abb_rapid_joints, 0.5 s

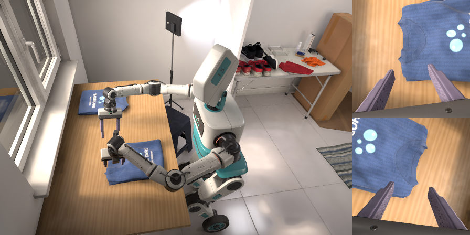R joints 87 18 -65 52 85 -91 -66, 638 -102 906, 12 33 -94, 98 13 17, 75. L joints 86 24 -66 66 84 -90 -44, 615 105 907, 16 -30 -94, -98 -12 -13, 74. Torso joints 248. Base. Camera 475 895 1951, -16 -71 -68, -98 18 5
T_ROB_R: MoveAbsJ [87.2,17.9,-65.0,52.1,85.3,-91.0,-66.1], vmax, fine, tool0;
T_ROB_R: g_MoveTo 74.6;
T_ROB_L: MoveAbsJ [85.6,23.7,-65.7,66.1,84.4,-90.2,-43.6], vmax, fine, tool0;
T_ROB_L: g_MoveTo 74.1;
Set_torso [247.6];
Set_base [0.0,0.0,0.0];

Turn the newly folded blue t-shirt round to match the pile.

T_ROB_R: MoveAbsJ [89.3,11.9,-68.3,47.3,83.5,-95.6,-78.3], vmax, fine, tool0;
T_ROB_R: g_MoveTo 86.6;
T_ROB_L: MoveAbsJ [84.9,25.3,-67.5,80.2,82.3,-95.9,-16.3], vmax, fine, tool0;
T_ROB_L: g_MoveTo 86.1;
Set_base [0.1,0.0,0.0];
